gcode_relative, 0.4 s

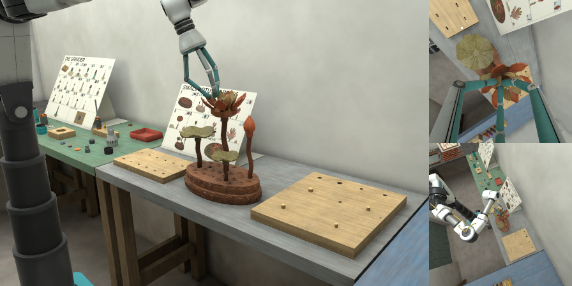R 499 -317 316, 21 -31 -93, 55 -75 37, 9, tips 0 -17 199, 7 4 200, -7 4 200. Base. Camera -303 -1208 543, 63 71 -31, 74 -68 -4

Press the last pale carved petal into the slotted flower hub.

G91 G1 X-2.6 Y2.7 Z25.0 A0.0 B0.0 C0.0 S23.5
M100 (thumb) 0.0 -0.4 1.1
M100 (index) 5.3 3.2 -1.0
M100 (middle) -5.4 4.2 -1.0
